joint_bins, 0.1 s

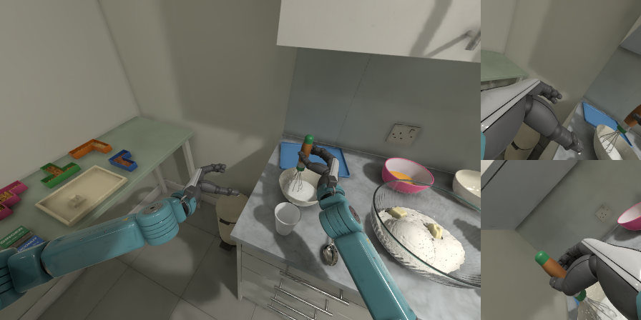R joints 20 11 -27 99 -33 -27 136, 604 -86 194, 69 72 0, 72 -69 3, 22, tips 16 33 123, 21 70 126, 4 70 126. L joints 24 49 -51 126 -16 -48 144, 488 131 151, 54 -77 -35, -82 -57 0, 90, tips 15 6 125, 21 -100 126, 4 -99 126. Torso joints 403. Base. Head 12 41. Camera 122 18 557, 74 15 -66, 20 -98 0

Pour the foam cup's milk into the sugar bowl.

121 136 130 138 132 127 129 21 128 128 128 128 128 128 128 128 128 128 128 128 128 128 128 128 240 128 128 128 128 128 128 128 128 128 128 128 128 128 128 128
